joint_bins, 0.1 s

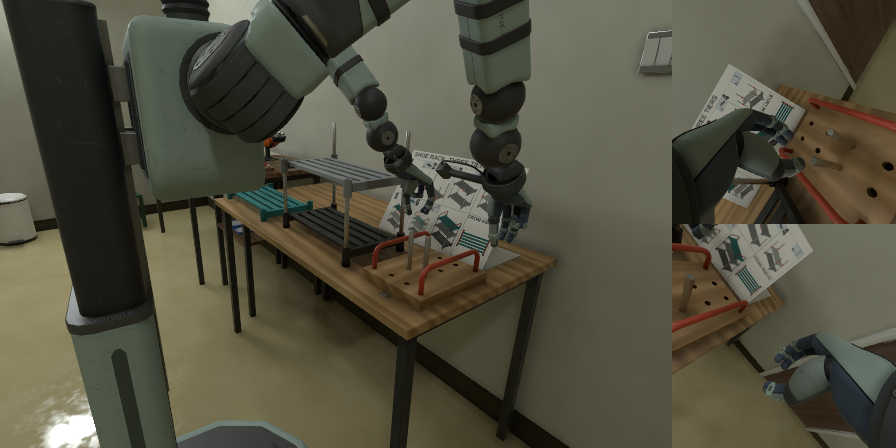R joints 137 22 2 116 0 14 -29, 512 -248 904, -1 0 -100, 99 17 -1, 28, tips 12 19 104, 20 60 106, 5 60 105, -8 34 55. L joints 124 -9 33 99 28 12 5, 535 -3 888, 0 0 -100, -98 17 0, 28, tips 12 -18 104, 20 -59 105, 5 -59 105, -8 -34 55. Torso joints 726. Base. Camera -61 -641 1147, 47 82 -33, 87 -50 1

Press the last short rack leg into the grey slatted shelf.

128 128 128 128 128 128 128 89 128 128 128 128 128 128 128 128 128 128 128 128 120 126 125 125 126 134 128 90 128 128 128 128 128 128 128 128 128 128 128 128 128 128 128 128
